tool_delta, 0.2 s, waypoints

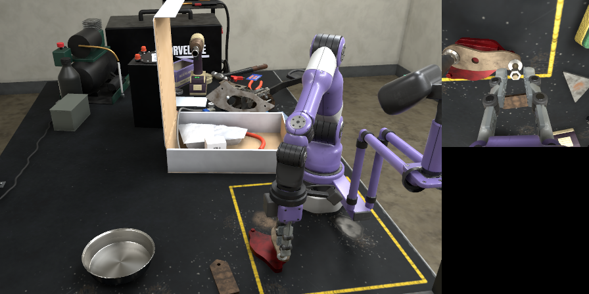R 126 579 653, 0 100 0, 14 0 -99, 21. Camera 658, 0 48 88, 100 0 0

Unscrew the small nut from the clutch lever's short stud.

R500500500500500552509
